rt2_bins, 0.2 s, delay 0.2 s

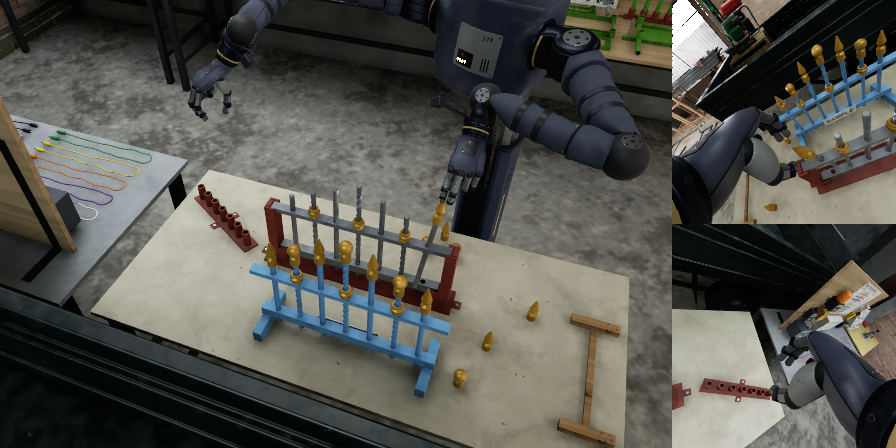R 660 -420 424, 0 0 -100, 90 -43 0, 40, tips 15 19 124, 24 74 125, 6 74 125, -10 41 66, -22 40 59. L 458 174 369, 16 -5 -99, -90 -41 -13, 40, tips 15 -19 124, 24 -74 125, 6 -74 125, -10 -40 66, -21 -39 59. Base. Camera 1344 648 1252, -51 -48 -71, -68 74 -1

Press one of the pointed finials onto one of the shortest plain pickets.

0 128 128 128 128 128 128 148 128 128 128 128 128 128 128 128 128 128 128 128 128 128 128 131 127 111 128 128 128 149 128 128 128 128 128 128 128 128 128 128 128 128 128 128 128 128 128 128
